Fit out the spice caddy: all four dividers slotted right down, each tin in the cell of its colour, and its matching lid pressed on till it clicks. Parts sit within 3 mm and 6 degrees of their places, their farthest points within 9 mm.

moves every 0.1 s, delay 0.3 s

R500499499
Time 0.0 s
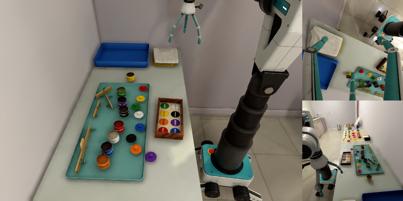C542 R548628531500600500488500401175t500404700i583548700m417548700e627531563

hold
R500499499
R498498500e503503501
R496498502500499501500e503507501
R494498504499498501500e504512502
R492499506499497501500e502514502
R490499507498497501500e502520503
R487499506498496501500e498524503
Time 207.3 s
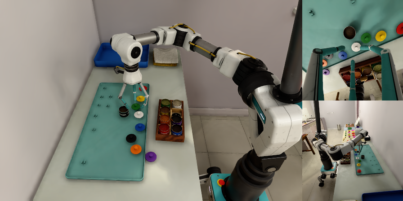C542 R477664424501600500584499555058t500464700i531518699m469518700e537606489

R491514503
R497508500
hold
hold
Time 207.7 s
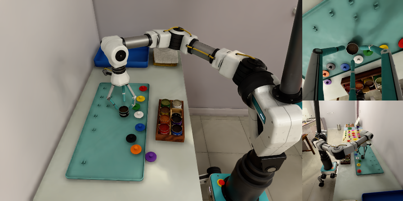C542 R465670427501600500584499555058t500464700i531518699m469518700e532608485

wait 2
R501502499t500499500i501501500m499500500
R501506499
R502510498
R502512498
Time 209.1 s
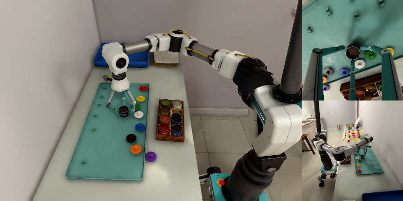C542 R464678427500600500584500555060t500463700i532518699m469518700e532611485

Rt500505500i496498500
Rt500505500i495497500m504497500
Rt500505500i495497500m505498500
Rt500505500m505498500
Rt500506500i499499500m505498500
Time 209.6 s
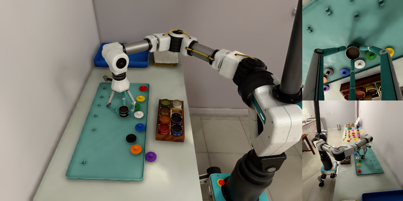C542 R465678427500600500584500555051t500468700i528516700m472516700e532611485

Rt500505498i493496498m506496498
Rt500512496i483490495m515491495
Rt500518494i474485491m524485491
R501498499t500519494i474485490m524485491
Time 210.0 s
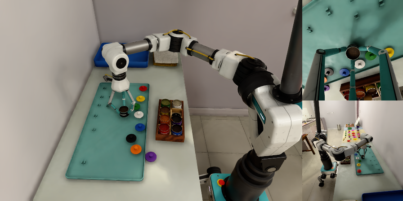C542 R465678427500600500584500555045t500473700i526515700m475515700e532611485

R501493499
R502486499500499501500t500518495i475485491m524485491e501493501
R506473499m525486491
R512461498500497500500
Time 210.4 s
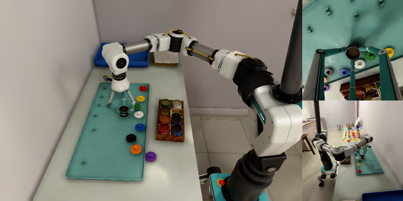C542 R465678427500600500584500555041t500474698i524514699m476514699e532611485

R523453498500494500500
R535451497500491499500
R549459496500489499500
R559469495501487499500
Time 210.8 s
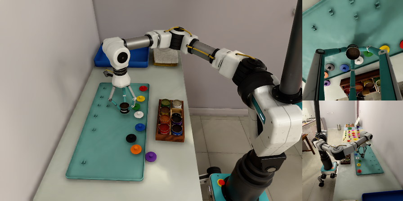C542 R466669427500600500583500556041t500474698i524514699m476514699e533608486

R565480495501487499500e528496523
R568488495501486499500e530499524
R570494495500487499500e530501522
R570497495500487499500e530503521
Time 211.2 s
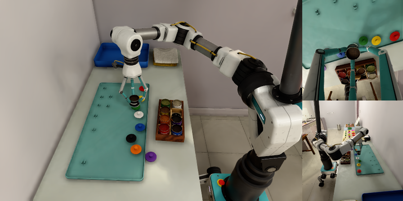C542 R481657426500600500575500566041t500474698i524514699m476514699e538604490

R570499495500487498500e529503519
R570499495500487498500
R568501495501488499500
R564503495500490499500
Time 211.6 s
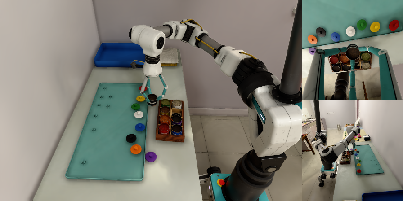C542 R503655425500600501565500576041t500474698i524514699m476514699e547603497

R551507496500493499500
R537510497
R522509497
R511507498
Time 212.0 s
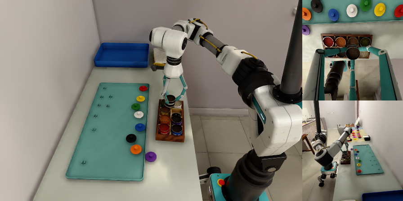C542 R524656424500600501554499584041t500474698i524514699m476514699e555604503

hold
hold
hold
hold
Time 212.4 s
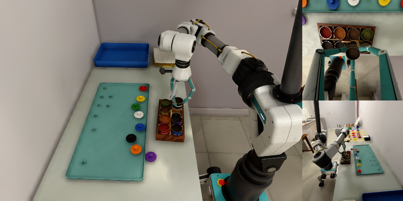C542 R532659424501600501552499585041t500474698i524514699m476514699e559605505

R501504499
R500510499
R500522498501500500500
R500531498
R501534498e506511504
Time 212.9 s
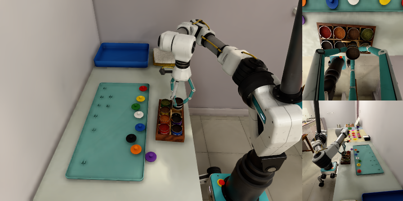C542 R532660424501600501552499585041t500474698i524514699m476514699e559606505

R501532499
R501524499
R501517499
R501509499
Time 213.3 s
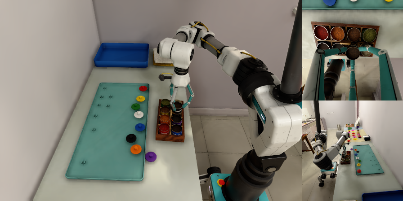C542 R532668424501600502552498585041t500474698i524514699m476514699e559609505

hold
hold
hold
R501499499t500513497i481489494m520489494
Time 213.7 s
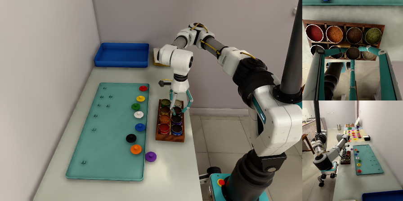C542 R532675424501600502552498585041t500474698i524514699m476514699e560611505

Rt500504499i493496498m507496498
Rt500499500i501500500m499500500
Rt500499500i501501500m499501500
Rt500499500i501501500m498501500
Rt500498500i501501500m498501500
Rt500496500i503502500m497502500
Rt500497500
Rt500498500i502501500
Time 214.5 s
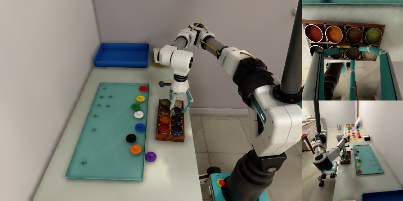C542 R532676424501600502552498585047t500472699i526516699m474515699e560611506

Rt500498500
Rt500499500
hold
hold
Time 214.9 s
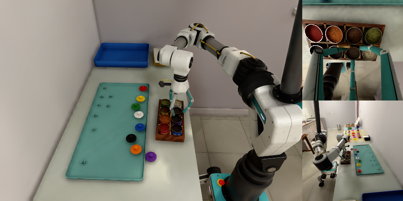C542 R532676424501600502552498585053t500468699i529517699m471517699e560611506

R501494499
R501489499
R500485499
R501485499t500499501
R501489499
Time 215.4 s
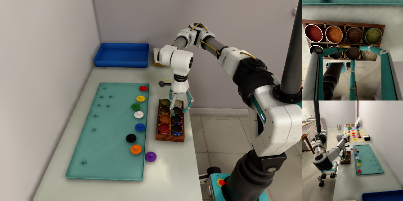C542 R532676424501600502552498585053t500467699i529517699m471517699e560611506

Ri501500500
hold
hold
hold
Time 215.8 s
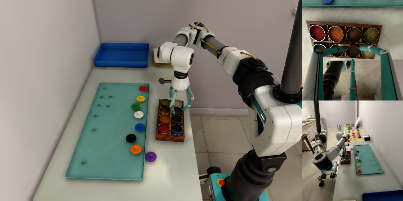C542 R532671424501600502552498585054t500467700i529517699m471517699e560610505

R499491499t500506500i495497500m505497500
R496485500t500512500i490494500m509494500
R482479505t500512500i490494500m510494500
R467479510t500503499i497498499m503498499
R450483516499500500500t500509497i490494497m511494497e497496498
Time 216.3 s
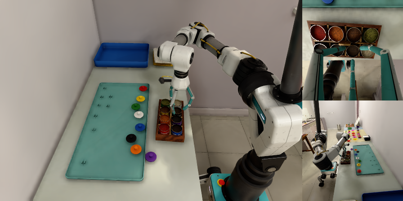C542 R532671424501600502552498585052t500468700i529517699m472517699e560609505

R439489520t500501500i500499500m501500500
R433494523t500508499i492495498m508495498
R430497524500500501500t500497502i502501502m497501502
R429500524500500502500t500504499i494497499m506497499
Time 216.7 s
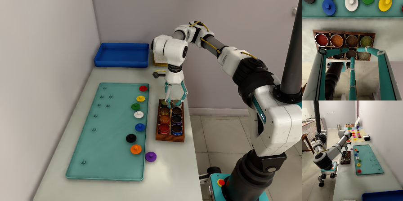C542 R523665427501600501552498585030t500479699i519511698m482511698e558608504

R430503523t500496501i503502502m496502502e481501489
R435512521500500502500e480503488
R443522519e482506489
R459530513
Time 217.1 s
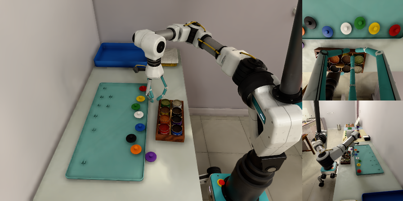C542 R500663434502600500552499585022t500482699i515508699m485508699e553608502

R475532508
R489524503
R496515501
R500507500500500501500
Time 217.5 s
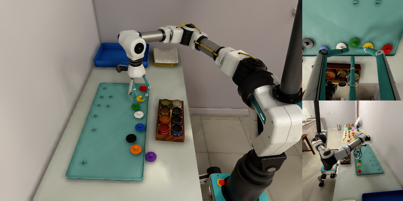C542 R481669440501600500552500585026t500480699i517510700m483510700e547609498

hold
hold
hold
R501502499
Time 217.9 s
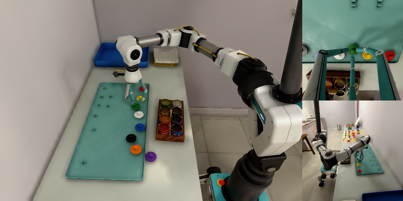C542 R478676441500600500552500585027t500480699i517510700m483510700e546612498

R501506498
R502510498
R502512498
R502512499
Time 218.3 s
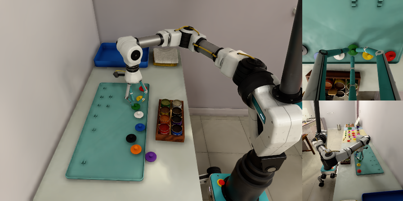C542 R478677441500600500552500585027t500480699i517510700m483510700e546612498

R501510499
hold
R501502499
hold
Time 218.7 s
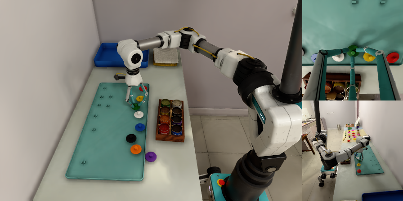C542 R478680441500600500552500585027t500480699i517510700m483510700e547613498

R501499499
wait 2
Rt500505500i495497500m505498500
R502499499
Rt500505500i495497500m505497500
Rt500505500i495497500m505497500
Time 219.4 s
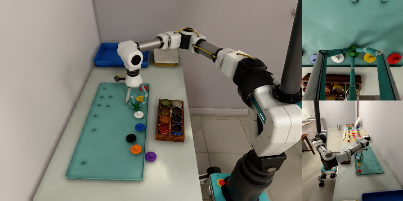C542 R478682441500600500552500585027t500480699i517510700m483510700e547614498

Rt500505500i495497500m505497500
Rt500505500i499500500m501500500
Rt500501500
R501499499t500507497i488494495m512493495
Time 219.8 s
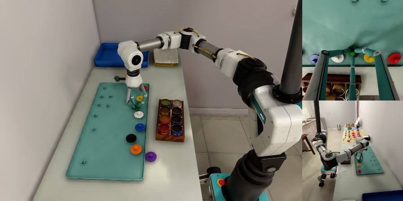C542 R478682441500600500552500585014t500486699i512506700m488507700e547614498

Rt500515494i477487490m523487490
Rt500521491i470483485m530483485
hold
R501497499
R501492499t500519492
